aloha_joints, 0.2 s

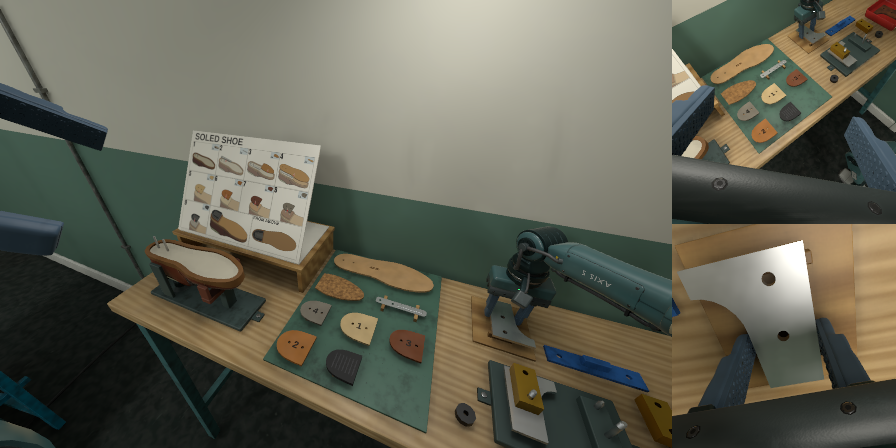R joints 75 35 -85 59 -100 80 -145, 587 -284 28, 2 -1 -100, 18 98 0, 52. L joints 42 80 33 134 -50 89 4, 244 238 466, 56 -61 -56, -81 -53 -23, 110. Torso joints 463. Base. Camera 117 18 532, 83 17 -54, 21 -98 0
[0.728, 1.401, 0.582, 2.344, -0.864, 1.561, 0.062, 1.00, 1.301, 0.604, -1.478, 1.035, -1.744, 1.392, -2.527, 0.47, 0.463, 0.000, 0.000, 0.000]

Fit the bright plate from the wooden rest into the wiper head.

[0.729, 1.400, 0.584, 2.344, -0.863, 1.563, 0.063, 1.00, 1.311, 0.615, -1.475, 1.055, -1.741, 1.405, -2.518, 0.38, 0.463, 0.000, 0.000, 0.000]
